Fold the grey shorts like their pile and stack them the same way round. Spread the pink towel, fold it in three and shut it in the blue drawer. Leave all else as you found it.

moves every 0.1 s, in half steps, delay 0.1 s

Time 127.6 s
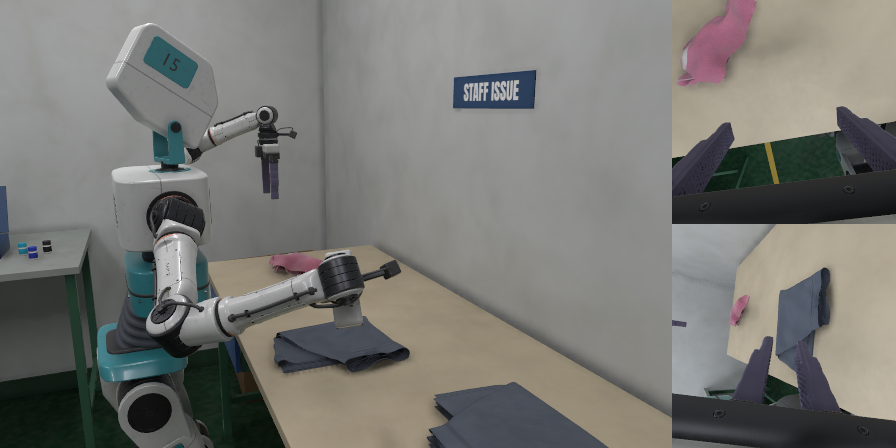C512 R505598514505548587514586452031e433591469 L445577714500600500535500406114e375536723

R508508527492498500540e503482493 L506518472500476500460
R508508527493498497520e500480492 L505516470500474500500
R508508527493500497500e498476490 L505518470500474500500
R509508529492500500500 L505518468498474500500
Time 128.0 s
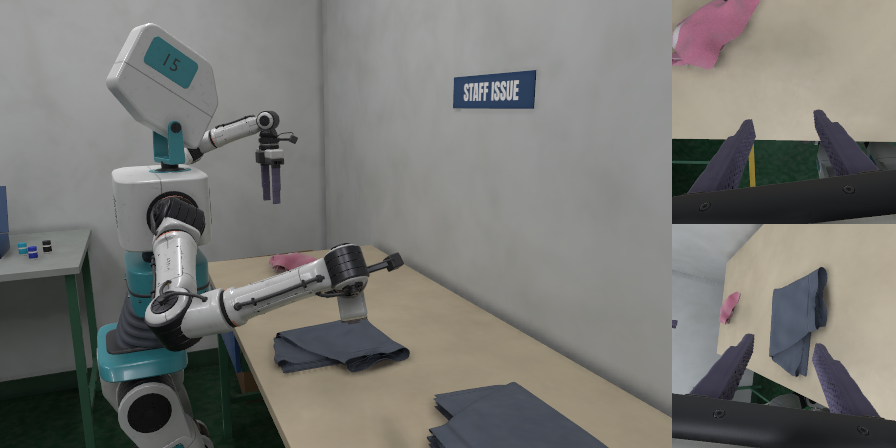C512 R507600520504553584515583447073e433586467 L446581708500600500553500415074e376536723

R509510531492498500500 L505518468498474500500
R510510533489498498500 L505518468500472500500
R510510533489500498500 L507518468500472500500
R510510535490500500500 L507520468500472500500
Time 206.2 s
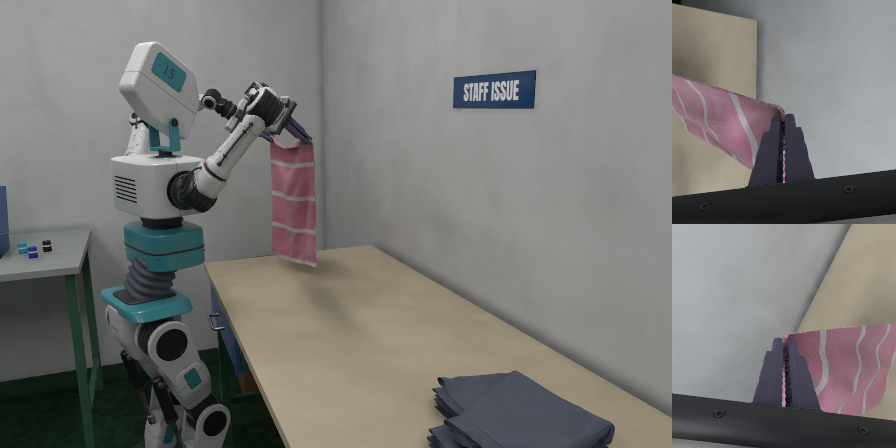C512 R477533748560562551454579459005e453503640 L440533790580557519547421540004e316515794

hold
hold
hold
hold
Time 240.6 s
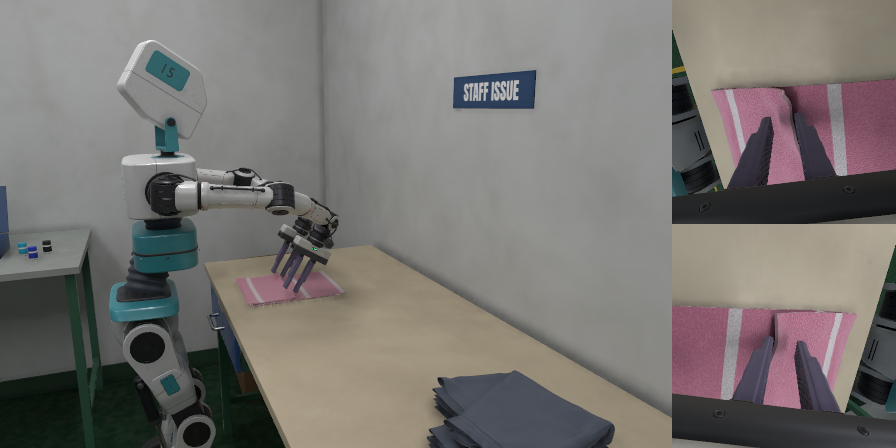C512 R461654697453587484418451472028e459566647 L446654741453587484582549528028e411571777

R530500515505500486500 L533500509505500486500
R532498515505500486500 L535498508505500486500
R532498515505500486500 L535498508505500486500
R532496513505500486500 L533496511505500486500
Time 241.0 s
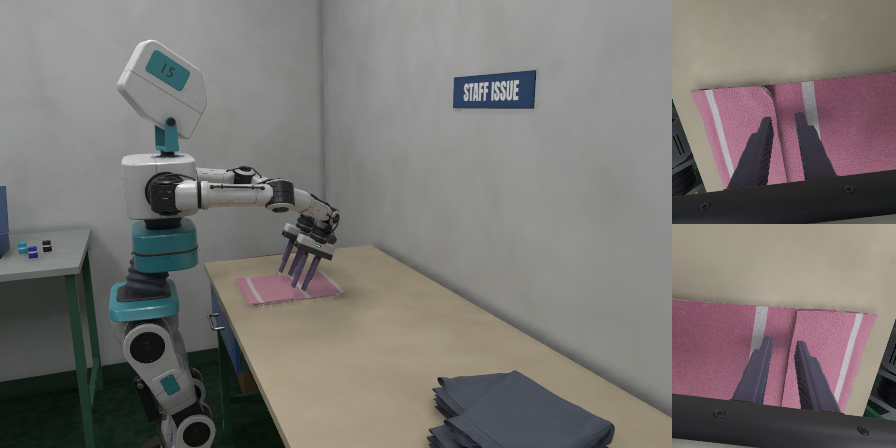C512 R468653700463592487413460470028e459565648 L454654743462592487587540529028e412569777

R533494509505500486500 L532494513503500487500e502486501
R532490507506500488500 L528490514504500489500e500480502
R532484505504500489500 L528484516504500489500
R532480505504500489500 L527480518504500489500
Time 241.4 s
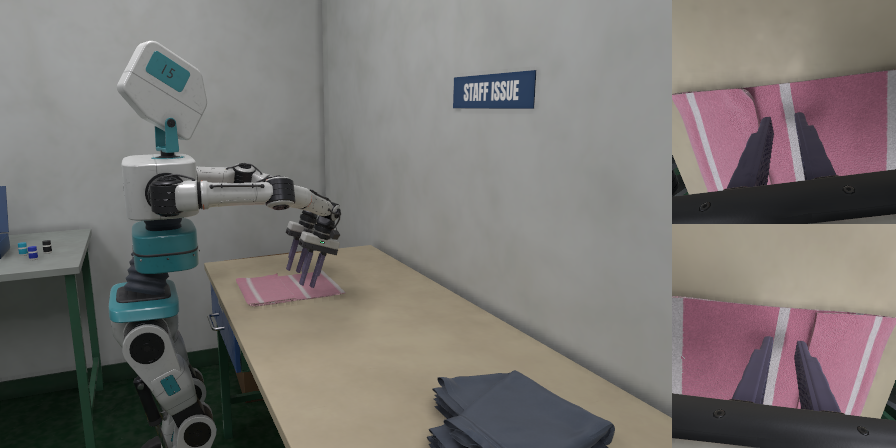C512 R475652702470595490410469469028e459563647 L460652746470595490590532530028e412567777

R531480503504500491500 L527480520504500489500
R531480503504500491500e500478500 L527480518504500489500
R531484501504500489500 L527484518504500491500
R531486503504500489500 L527486518504500491500
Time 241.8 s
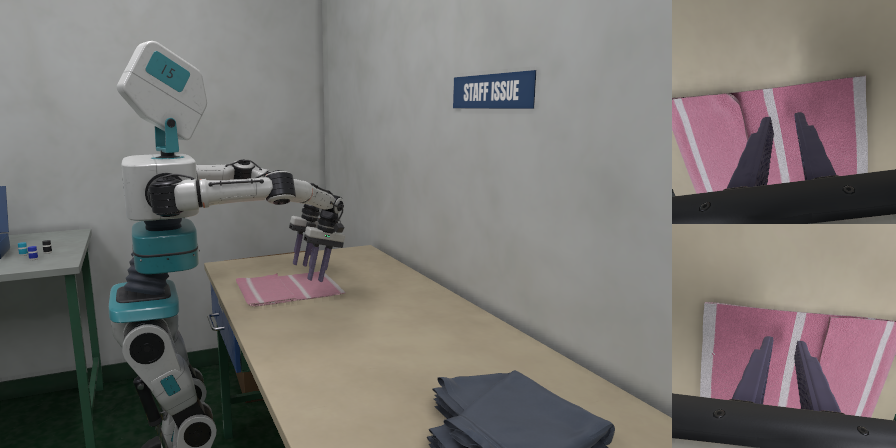C512 R482647703478597493408477468028e459559647 L466647750478597492592523531028e411563778

R533490502502500491500 L527490518504500491500
R534496506502500491500 L529496518504500489500
R532500507504500491500 L530500515504500489500
R530500507504500491500 L528500516504500491500
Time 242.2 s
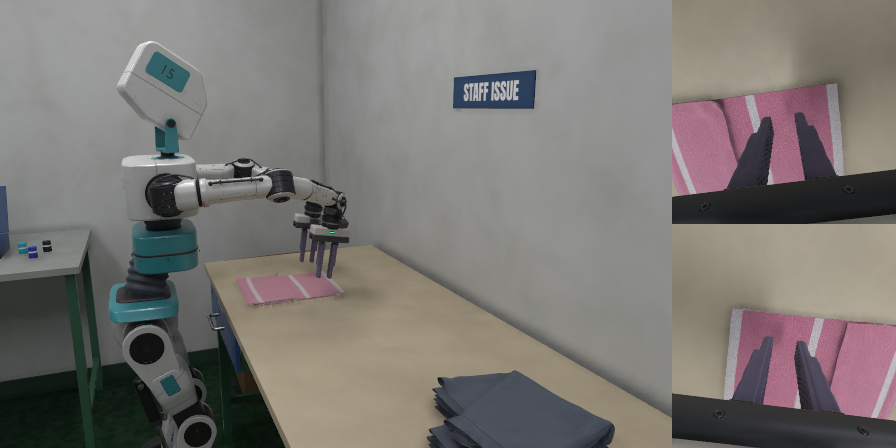C512 R489646704485599495407484468028e459558647 L472646754486599495594515532028e411562778

R532500505504502489500 L528500514502500491500e506494492
R530500507502500489500 L528500514502500491500
R530500507502500491500 L528500514504500491500
R530502507503500493500 L528502514504500491500
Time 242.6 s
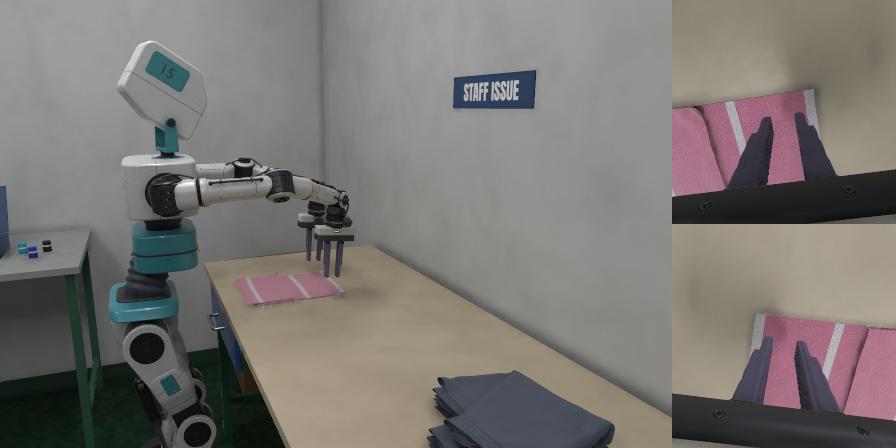C512 R497645705493600497406493468028e459558649 L479646758493600498594507532028e413562776

R528500506503500493500 L526500513503500493500
R515500505503500495500 L514500509501500496500
R504500501501500498500 L505500503
hold
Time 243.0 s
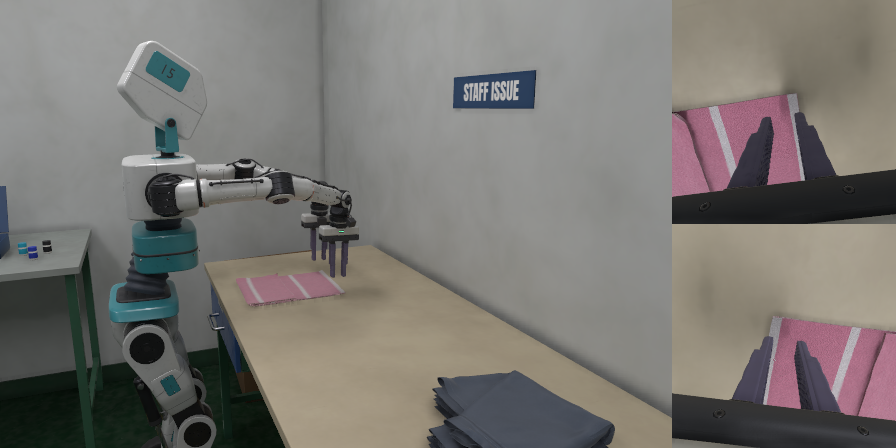C512 R501646706496600499405496468028e459559649 L483646760496600499595504532028e413562775

hold
R502508501500500500516 L500510500500500500516
R502518501 L502520501
R502526501 L504526501
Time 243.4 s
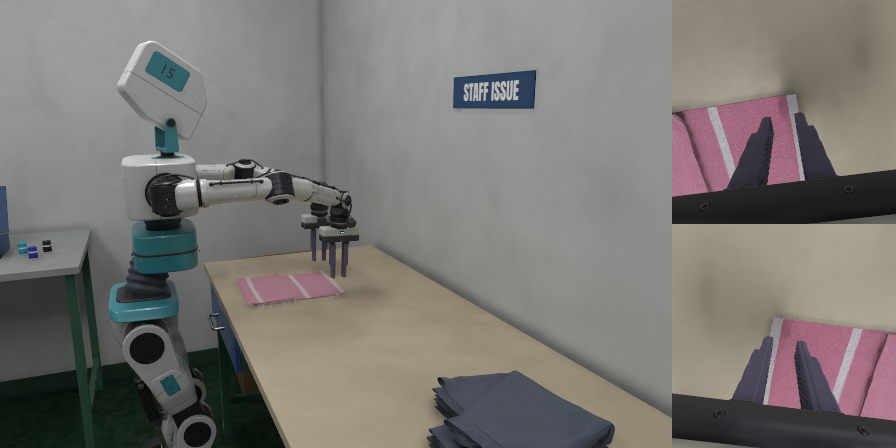C512 R501648706496600499405496468028e458560650 L483648760496600499595504532028e413564774

R504530499500498500500 L504528501500498502500
R502532500499498502500 L504530501
R504532501 L504532501
R503532503 L504532501498500500500
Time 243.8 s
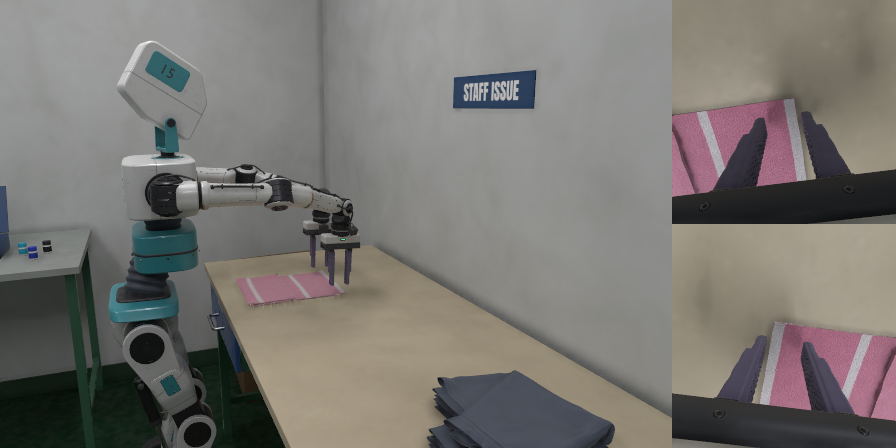C512 R502654706495600498406495467044e457566653 L484655760495600499594505533044e415569771

R502530501500498500500 L504530501498498500500
R502526501 L504526499
R504520499 L502520501
R502512500 L500512502
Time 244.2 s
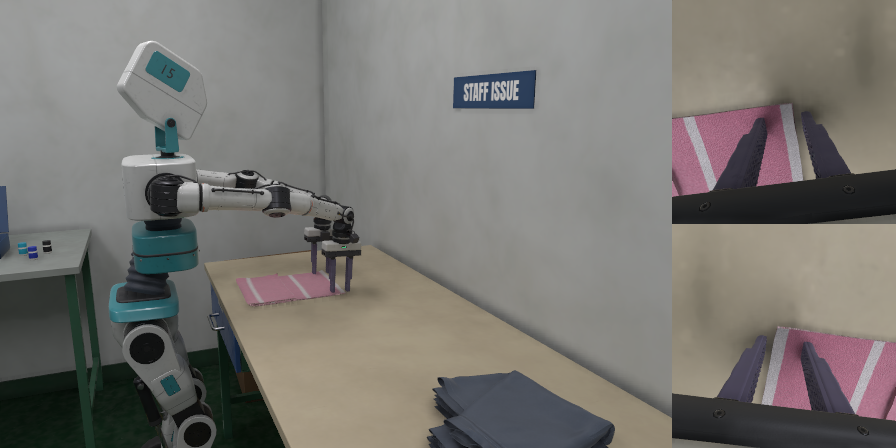C512 R502660706495600498406494466044e455571656 L485660760495600498594505534044e416573767

hold
hold
R495506497499500502495 L496506499501500504495
R491506496497500505500 L489506496499500506500
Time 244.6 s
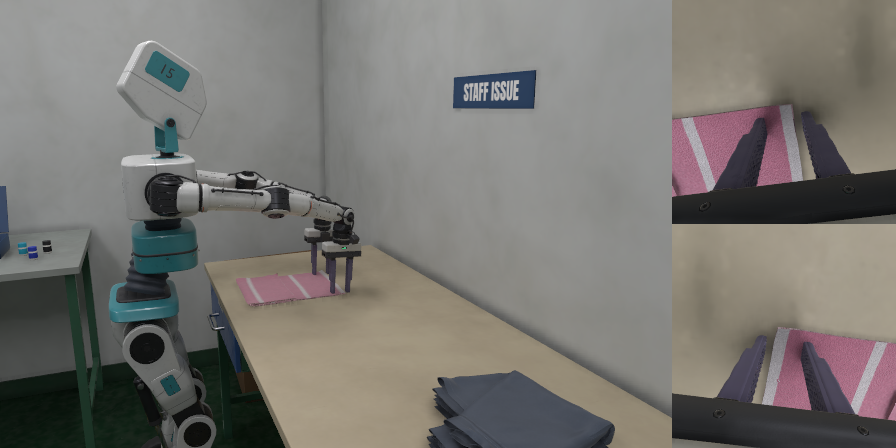C512 R502660706494600498406494466044e455572657 L484660760494600498594506534044e416573766

hold
R496506499500500502495
L496506499499500502495
R498506499500500500497
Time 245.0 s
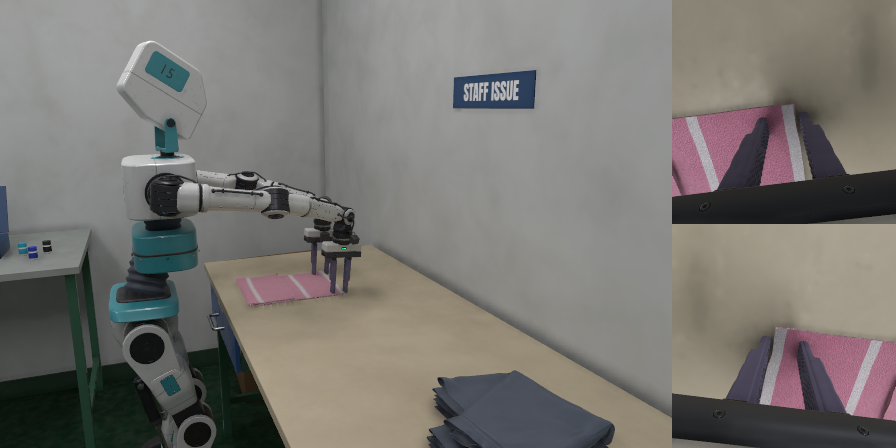C512 R501660706492600498406492466034e455572657 L483660760493600497594508534034e416573766

L498506500500500500497
hold
hold
R493506497499500502495 L494506499499500502495
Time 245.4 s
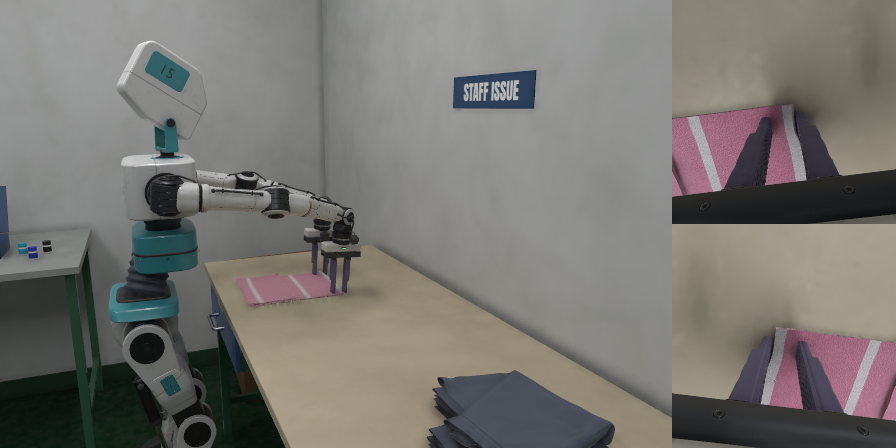C512 R501660706493600497406492466031e455572657 L483660760493600497594508534031e416573766

R489506496497500505500 L489506496499500504500
R493506497499500504495 L491506498499500504495
hold
R500506500500500500497 L498506500500500502497
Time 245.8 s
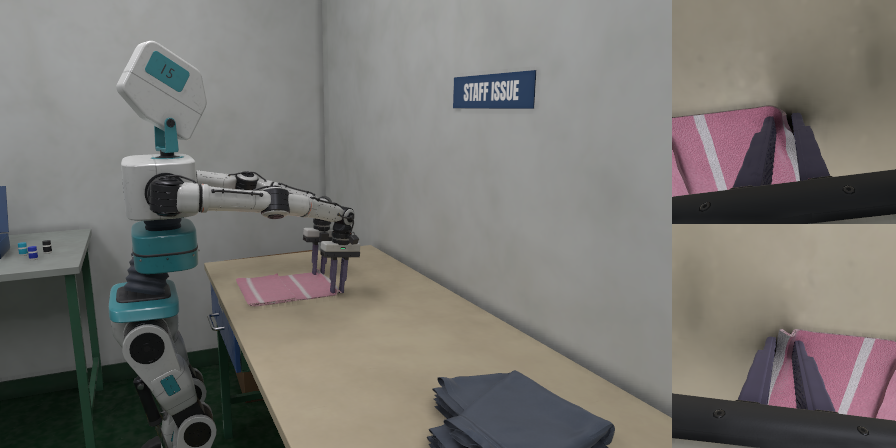C512 R500660705490599497406490466021e455572657 L482660759491599496594510533021e416574766

hold
hold
R495506497500500500495 L496506499500500500495
R491506496e509486486 L491504498
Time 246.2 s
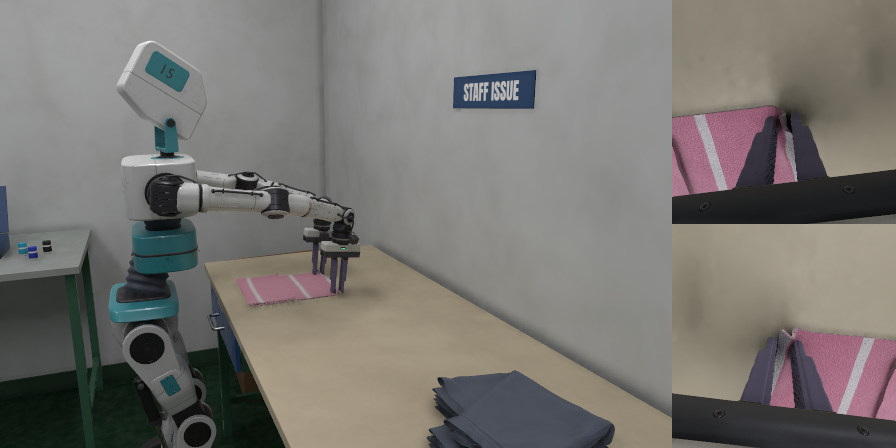C512 R499660705490599496406490466014e455572656 L481660759490599496594510533013e416573766

R495504497500500500496 L491506498500500500496
hold
R500506498500500500497 L498506500500500500497
hold
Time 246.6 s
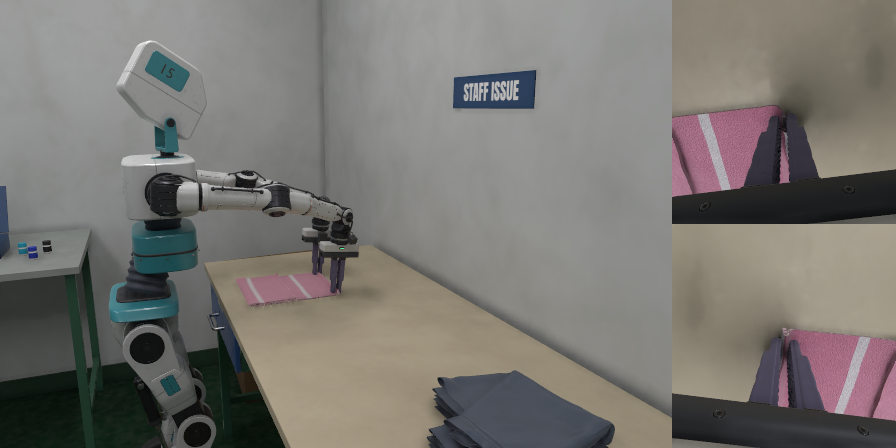C512 R498660705490599496406490466006e456570655 L480660759490599496594510533005e415573769

R500506500500500500497
hold
R500504500 L498504500500500500497
R498492499500504498505 L496492501501502498500
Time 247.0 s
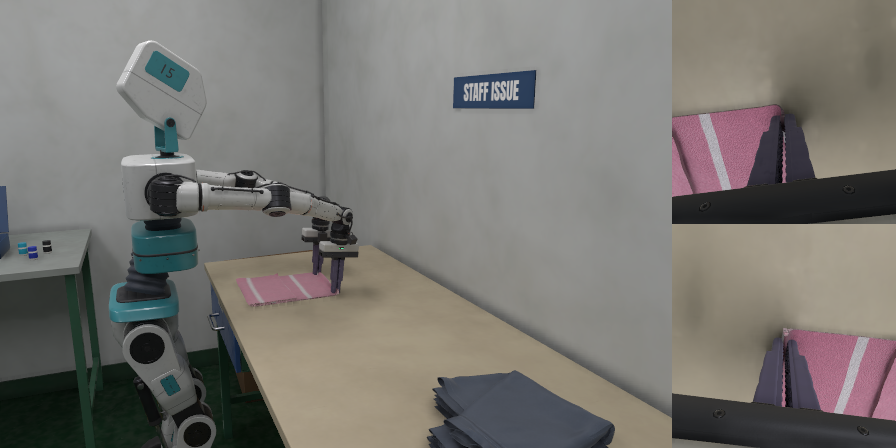C512 R498660705491599497406490466005e456570655 L480660758491599496594510533004e415572769

R493478497501506496500 L494478499503504495500e493470530
R490466494503504493500 L489466498503504495505
R486460495503502493500 L486460495503502493500
R484460493503500493500 L485460495502500491500
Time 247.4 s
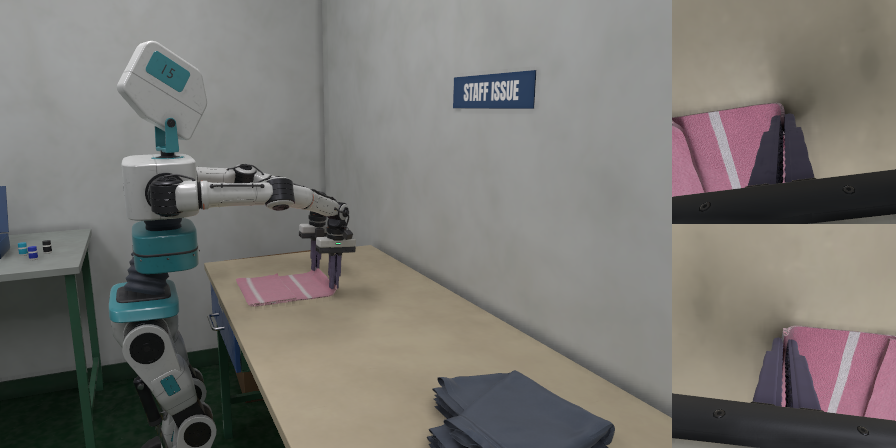C512 R496654704495600498405494469005e459564649 L479654758494600499595506531004e413567775

R484460493504500491500 L485462495502500489500
R482462492504500489500e504446464 L482462492502500489500
R480464492504500489500 L477462491504500489500
R477466491504500489500 L476466493504500489500e474462531
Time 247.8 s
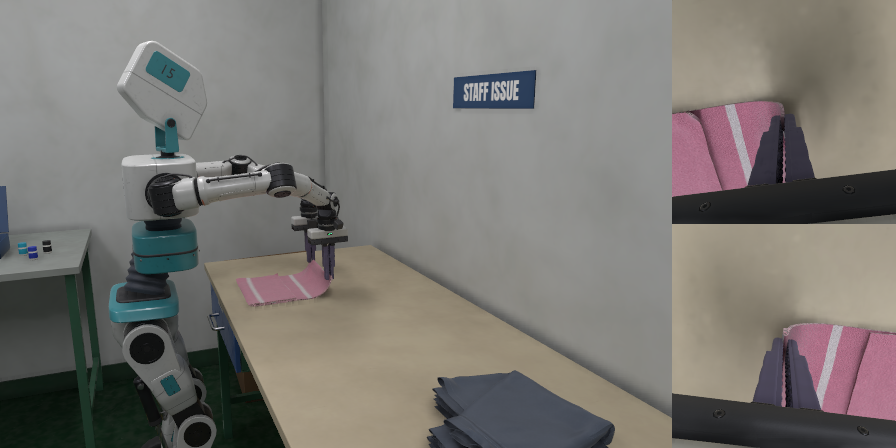C512 R492645703504600501405504469005e461550638 L474645756504600501595496531004e406558786

R475466489504500489500 L476468493504500489500
R473468490504500489500 L473470490504500489500
R471472490503500487500 L471472488505500486500
R471476490505500486500 L471474490505500486500
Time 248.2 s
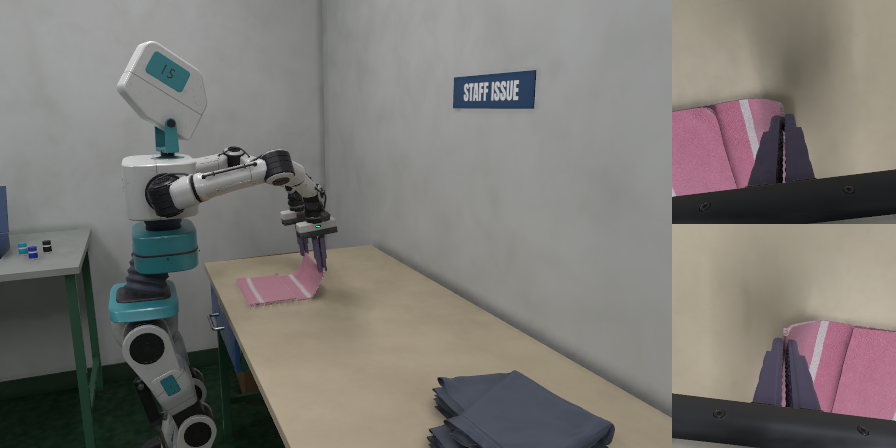C512 R486638701513599504406514469005e459541631 L468638754514599504594486531004e399550793

R471478490506500488500 L473478490504500489500
R473482490504500489500 L475482489504500489500
R477486491502500489500e489470490 L478486493504500491500
R486492495e493480496 L485492495
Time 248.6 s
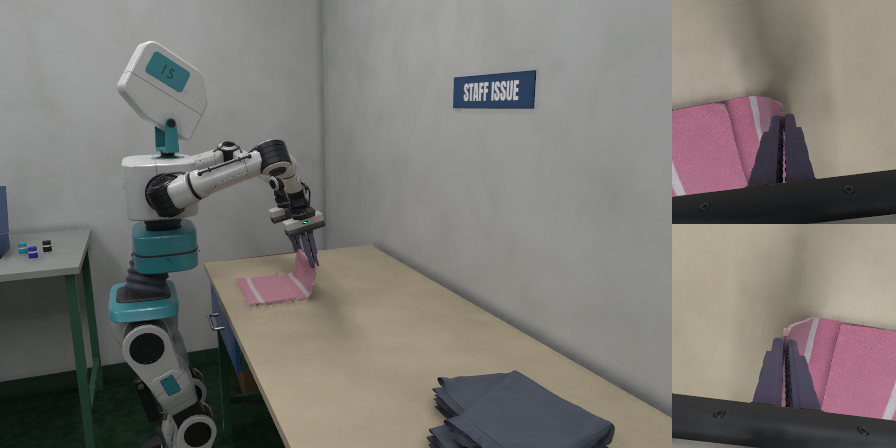C512 R480634699521597507408523469005e458535627 L463634752522597507592477530004e395547796

Re498494499 L496498499500500498500
R500500500500500500500
R500500500
hold
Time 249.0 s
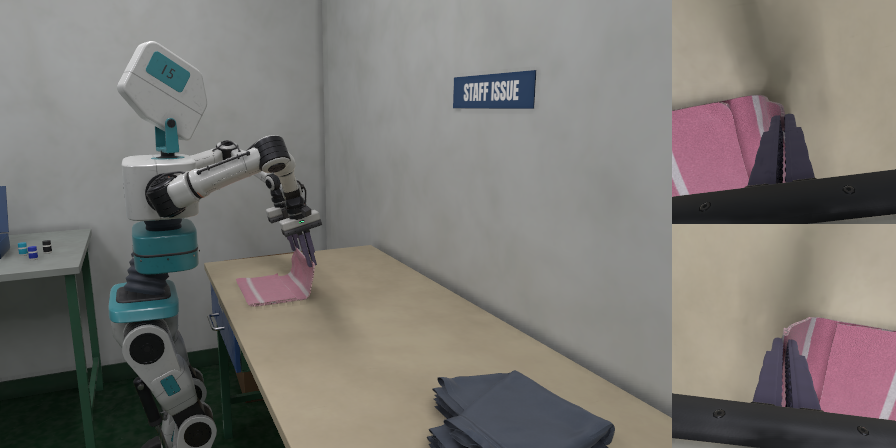C512 R479633698523597507408524469005e457533627 L462633752523597507592476530004e394546797

hold
L500500500
B498500500
B489500500
B475500500
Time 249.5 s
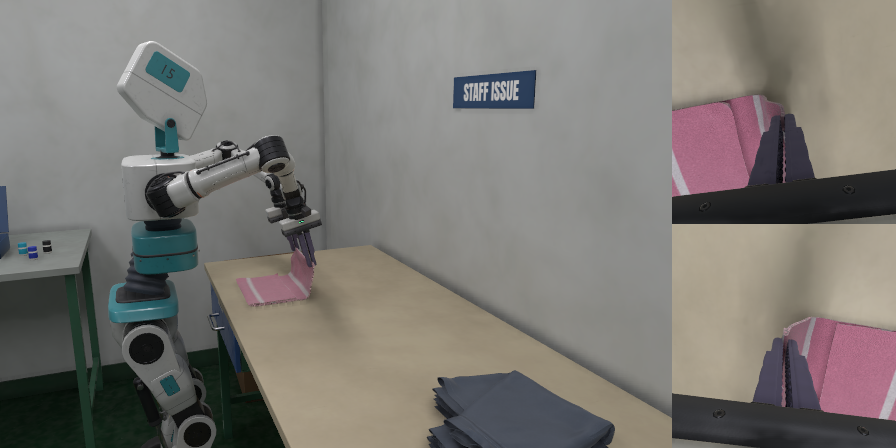C512 R478633698522597507408523469005e455533626 L460634751523597507592476530004e392546796

B460500500
R496496499501500498500 L496496499501500498500 B452500501
B452500501
B460500500
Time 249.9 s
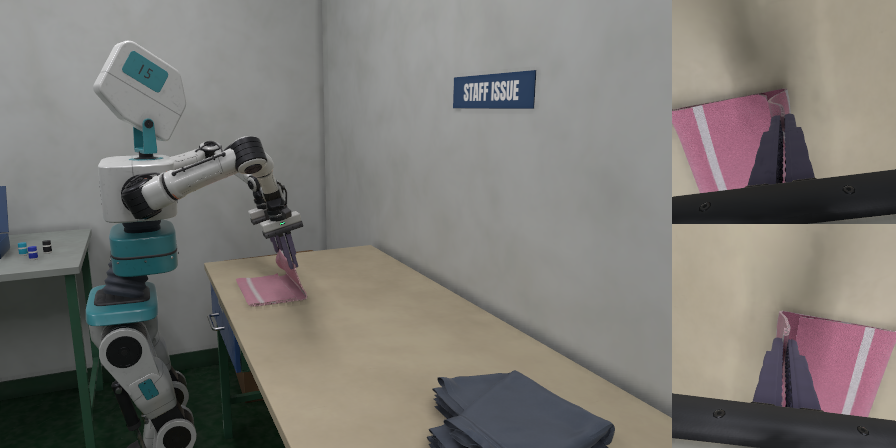C512 R461633692523597508408524469005e442533622 L444633746523597507592475530004e379546792

B474500500
hold
hold
hold
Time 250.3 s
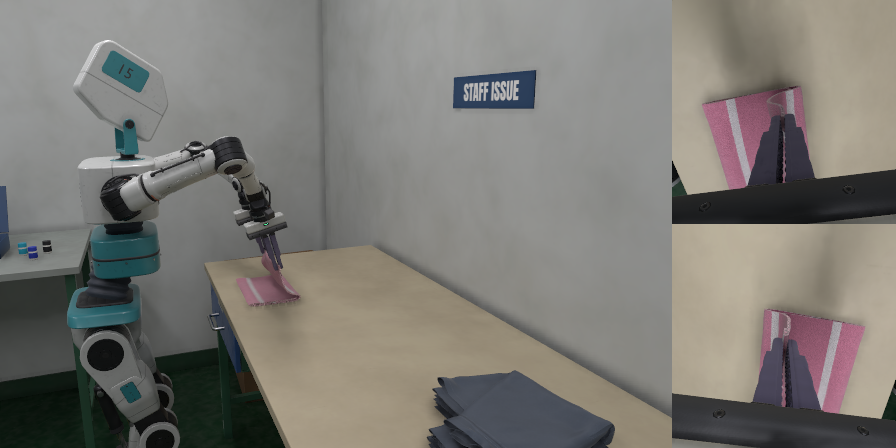C512 R452633689523597508408525469005e430533617 L435633743524597508592475530004e367546787

hold
hold
hold
hold
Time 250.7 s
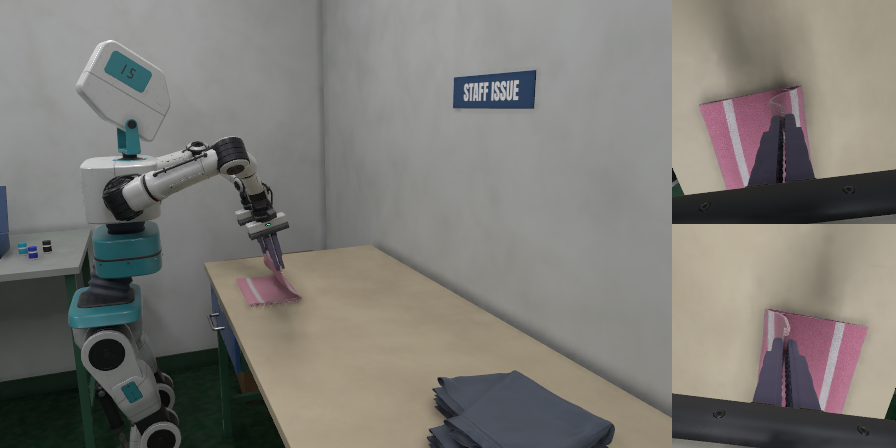C512 R453633689523597508408524469005e431533618 L435633743523597507592476530004e368546788

hold
hold
hold
hold
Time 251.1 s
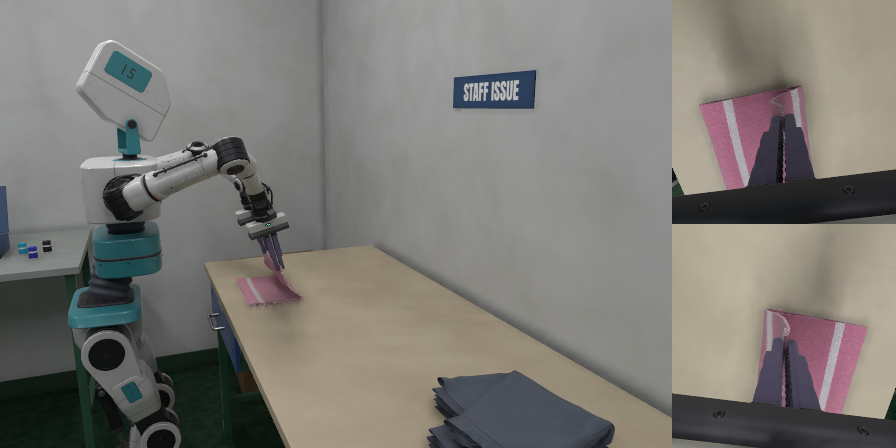C512 R453633689523597508408524469005e431533618 L435633743523597507592476530004e368546788

R493504497501500496500 L493504497503500495500
R486508495504500489500e502504491 L486508495504500491500
R484512493505500486500e504508489 L485510495505500486500
R484514493505500486500e503508493 L482512494505500486500
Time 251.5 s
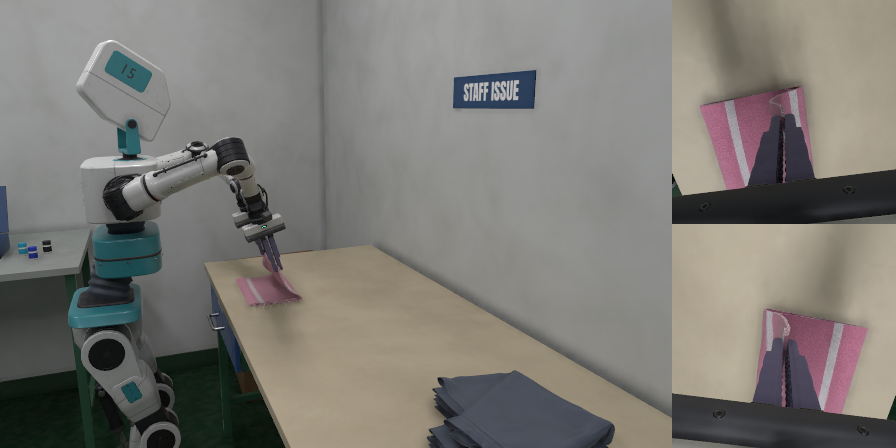C512 R451634688528596509409530470005e431533617 L433634742528596509591471530004e367546788

R482514494505500485500 L482514494505500486500
R482516494505500485500 L482516494505500485500
R482516494505500485500 L482518494505500485500
R482518492504500483500 L482520494507500484500
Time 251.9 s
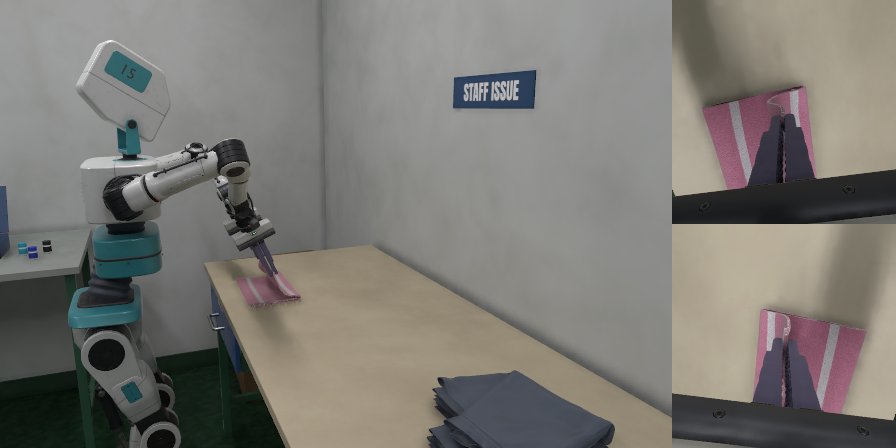C512 R447638687539591513413541471005e431534616 L429638741539591513587459528004e365547790

R482520492504500483500e510528508 L482520494506500482500
R482520494506500482500e515544501 L482520494506500482500
R485520495506500482500e512542507 L485520495506500482500
R486522495506500482500e508534519 L485520495505500485500
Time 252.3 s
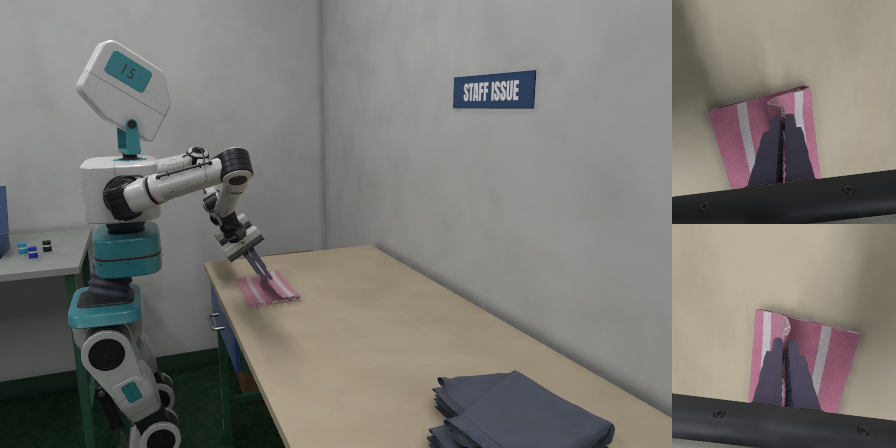C512 R443643685552584517421555473005e434542619 L425643739552584517580445526004e366553791

R486522495505500485500e507534521 L485522495505500485500
R487522497505500485500e509546514 L487522497507500484500
R489522496505500485500e508552515 L489522496507500484500
R489520496505500485500e507552511 L491520496505500486500
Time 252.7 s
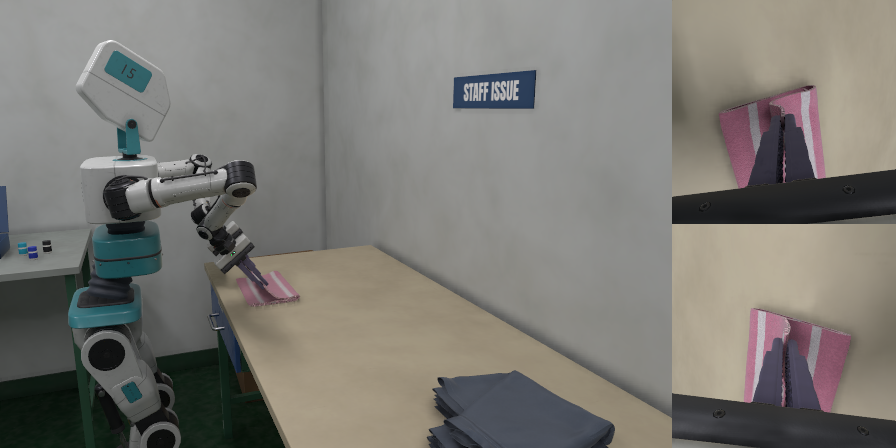C512 R440647685560577520427563476005e435549622 L422647738560577520573436524004e367559790

R491520496505500486500e503548512 L491518498503500487500
R493516497504500489500e504542507 L491516498504500489500e500536500
R496508499
hold
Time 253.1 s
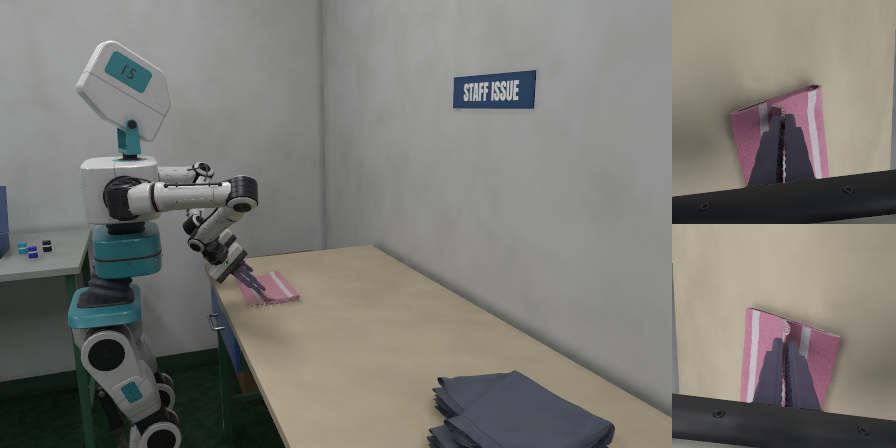C512 R438651684567571522433571477005e436561624 L420651738567571522567430522004e368567789

hold
hold
R500500500500500500523 L500500500500500498524
hold
hold
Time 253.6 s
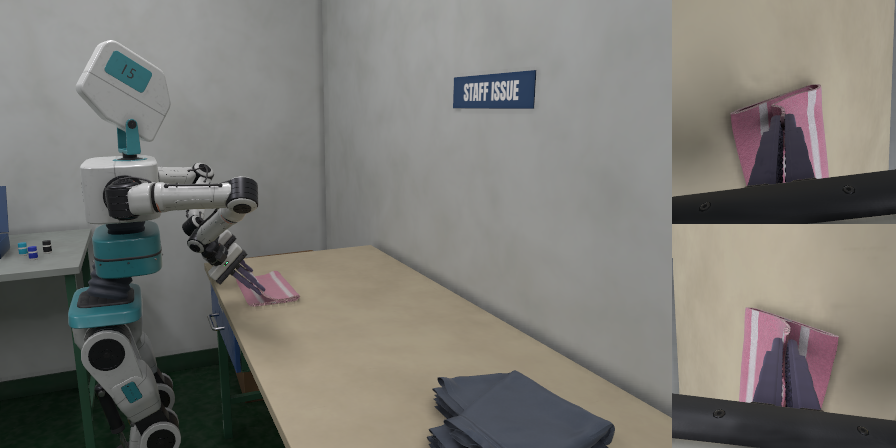C512 R438651684567571522433570477005e436561624 L421651738567571522567429522004e368568789

hold
hold
hold
hold
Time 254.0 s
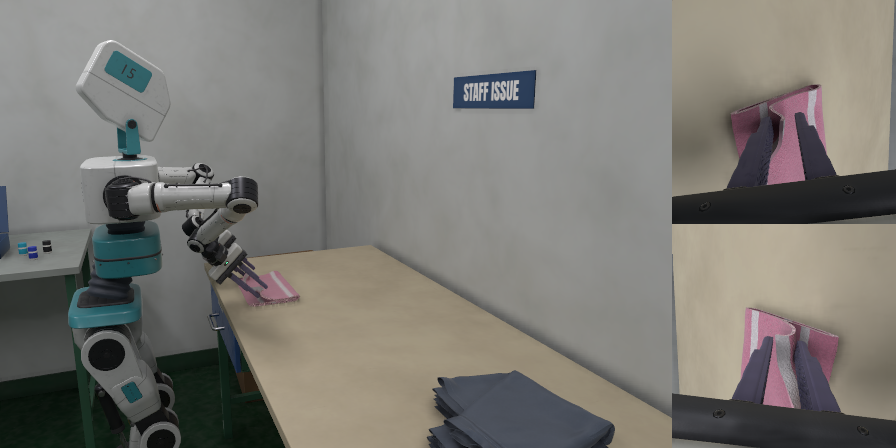C512 R438651684567571522433570477028e436561624 L420651738567571522567429522028e368568789

hold
R494502501 L497502495500500502500
R484502504499500504500 L489504488499500504500
R476502504497500507500 L483504481497500507500
R474504504497500507500 L481504480498498509500
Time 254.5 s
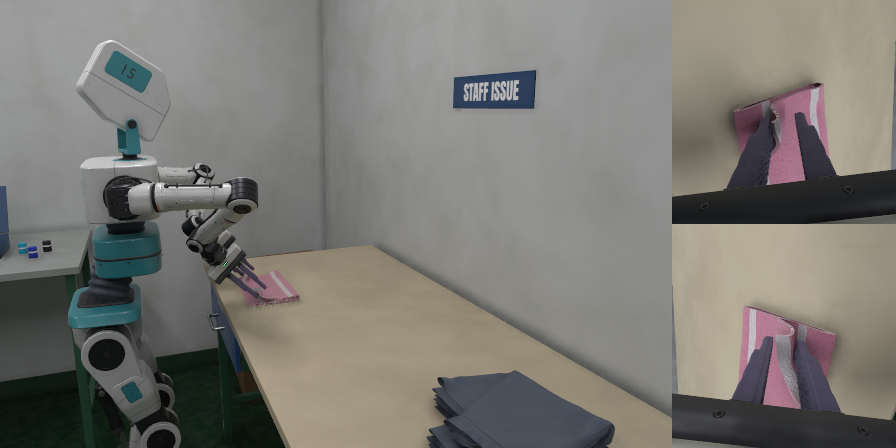C512 R437651684566572522432569477028e436561625 L419651737566572522568430522028e369568788

R474504502498500509500 L477502483496498509500
R473502498496498511500 L476502485496500509500
R472500494496498511500 L474500486496500511500
R469500491497498513500 L470500485495498514500
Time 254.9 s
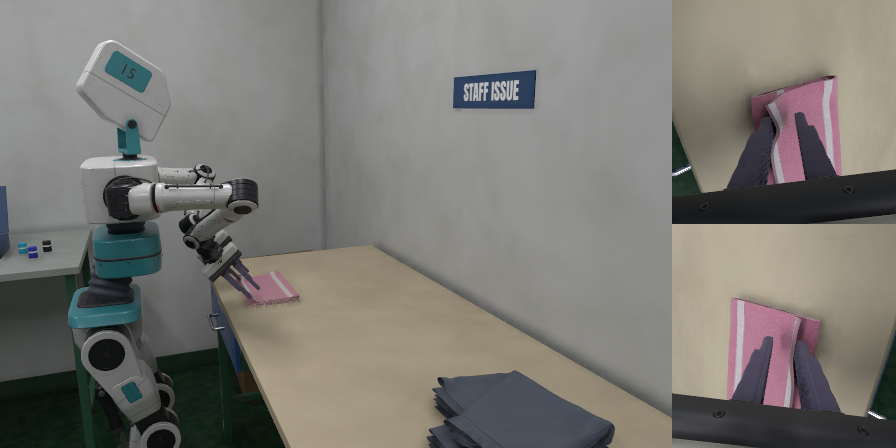C512 R431652685561577521427564475028e436561626 L414652733561577521572436525028e370569787

R469500489495498515500 L466500487495498515500
R469498489493498516500 L466498487495498515500e502486501
R473498490493498516500 L469498489493498516500
R477496491495500514500e501480494 L475496489493498516500
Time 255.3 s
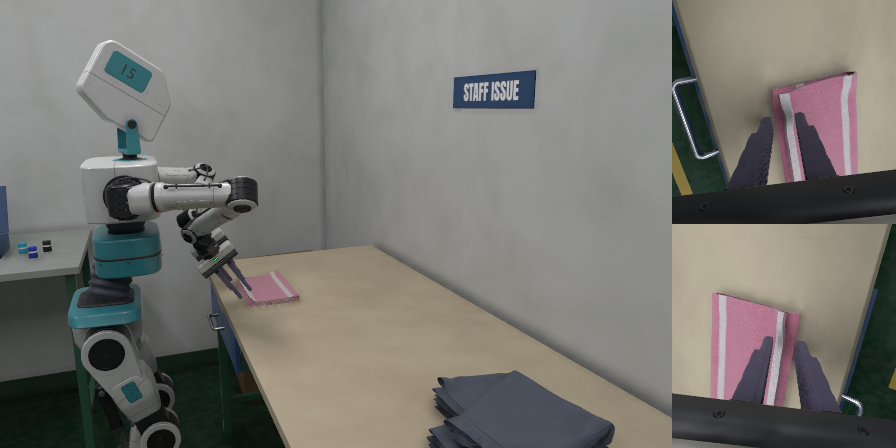C512 R424652682552584518421555472028e436560623 L407652730552584519579445528028e370567787

R482494492495500514500e500482490 L480492494495500514500
R486488491495500514500e500482482 L483490498496500511500
R488482491496500511500 L486482501496500511500
R492476492496500509500 L488474503496500511500
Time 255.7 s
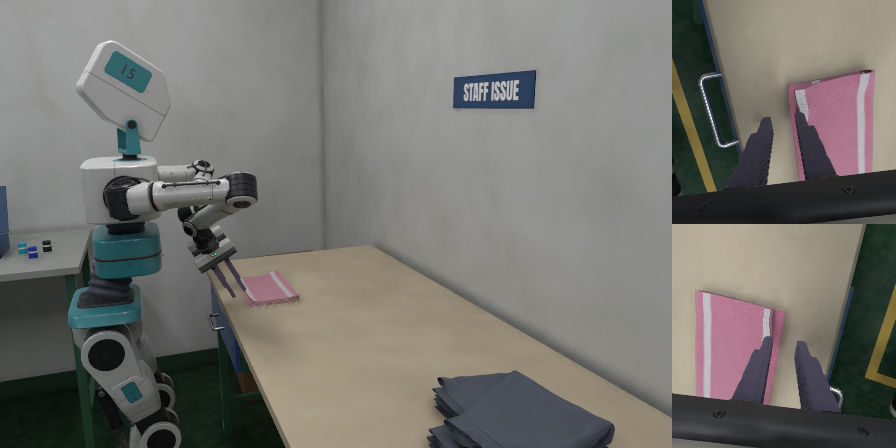C512 R419649680541590515416544470028e436555620 L402649728542590515584456530028e368562789

R496472491496500511500 L489472505496500509500
R497468488496500509500 L489468507496500509500
R497466488497500507500 L494466508498500509500
R500464490497500507500 L494466510497500507500
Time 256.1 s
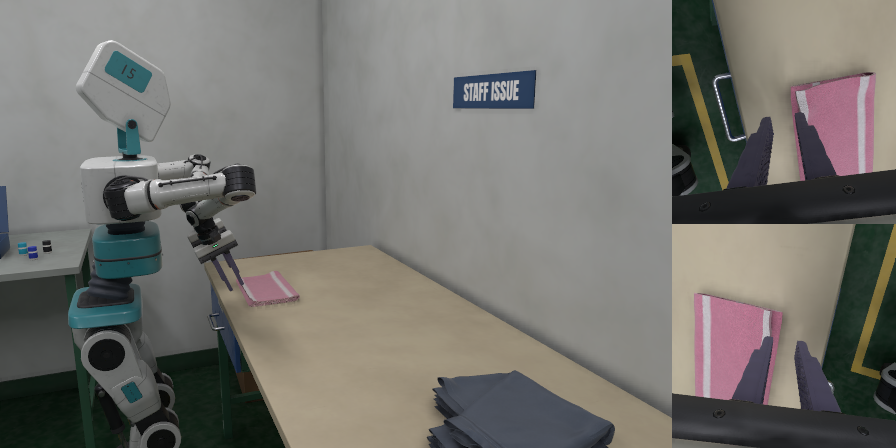C512 R418644678536593513413538469028e436550615 L400644729536593512587462531028e365558791

R502472491 L496474507499500504500
R501488496499500502500 L499488502
hold
hold
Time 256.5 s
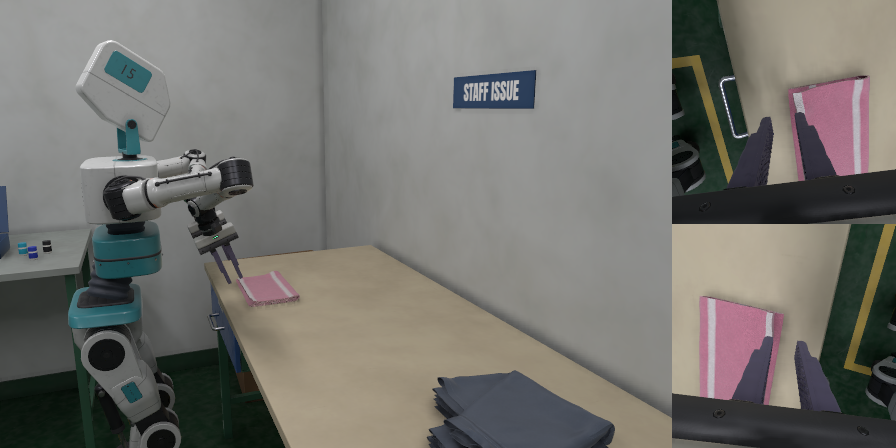C512 R418638676532594512412534468028e435546610 L399638730532594512588466532028e362554793

hold
B497500500
B485500500
B469500499
